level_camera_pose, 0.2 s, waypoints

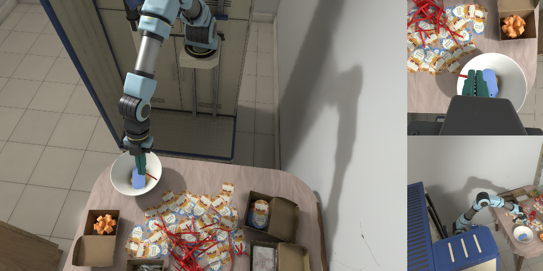R -204 822 377, -6 93 -37, -98 1 17, 1. Camera 1003, 0 85 53, 100 0 0
R449706344494593463402501517001

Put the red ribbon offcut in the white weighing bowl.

R439707350495593465402501517000
